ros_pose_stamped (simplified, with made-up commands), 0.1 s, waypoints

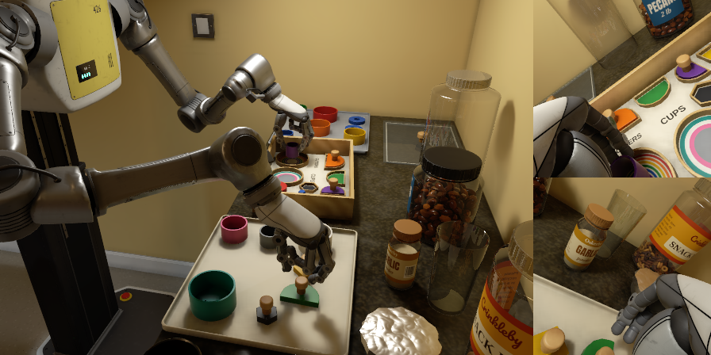R 704 -365 72, 0 0 -100, 97 -25 0, 35, tips 14 25 135, 26 76 136, 7 76 136, -11 44 71. L 595 165 62, 0 0 -100, -100 -8 0, 32, tips 14 -26 134, 26 -73 136, 6 -75 136, -11 -45 64. Base. Camera 783 -948 573, -20 85 -48, 97 22 -1
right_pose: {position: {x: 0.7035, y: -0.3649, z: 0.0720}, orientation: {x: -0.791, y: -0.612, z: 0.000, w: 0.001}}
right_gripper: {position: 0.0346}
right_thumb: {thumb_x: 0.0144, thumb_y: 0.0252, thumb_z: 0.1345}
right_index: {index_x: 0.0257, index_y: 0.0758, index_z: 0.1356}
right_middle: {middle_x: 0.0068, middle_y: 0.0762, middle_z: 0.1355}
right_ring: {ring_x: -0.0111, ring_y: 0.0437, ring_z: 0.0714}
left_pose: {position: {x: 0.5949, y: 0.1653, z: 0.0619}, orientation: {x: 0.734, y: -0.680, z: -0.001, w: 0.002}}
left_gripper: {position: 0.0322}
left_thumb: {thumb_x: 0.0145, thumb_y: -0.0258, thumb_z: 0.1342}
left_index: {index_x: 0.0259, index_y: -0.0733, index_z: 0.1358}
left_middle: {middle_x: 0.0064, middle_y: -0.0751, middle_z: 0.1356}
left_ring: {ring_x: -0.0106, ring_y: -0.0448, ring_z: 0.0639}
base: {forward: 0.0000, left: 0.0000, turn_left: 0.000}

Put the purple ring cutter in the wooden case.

right_pose: {position: {x: 0.7031, y: -0.3630, z: 0.0720}, orientation: {x: -0.791, y: -0.612, z: 0.000, w: 0.001}}
right_gripper: {position: 0.0345}
right_thumb: {thumb_x: 0.0148, thumb_y: 0.0249, thumb_z: 0.1346}
right_index: {index_x: 0.0257, index_y: 0.0763, index_z: 0.1360}
right_middle: {middle_x: 0.0068, middle_y: 0.0763, middle_z: 0.1355}
right_ring: {ring_x: -0.0111, ring_y: 0.0437, ring_z: 0.0715}
left_pose: {position: {x: 0.5944, y: 0.1672, z: 0.0619}, orientation: {x: 0.731, y: -0.683, z: -0.002, w: 0.001}}
left_gripper: {position: 0.0181}
left_thumb: {thumb_x: 0.0145, thumb_y: -0.0309, thumb_z: 0.1333}
left_index: {index_x: 0.0256, index_y: -0.0705, index_z: 0.1353}
left_middle: {middle_x: 0.0064, middle_y: -0.0722, middle_z: 0.1349}
left_ring: {ring_x: -0.0106, ring_y: -0.0448, ring_z: 0.0640}
base: {forward: -0.0002, left: -0.0005, turn_left: 0.001}
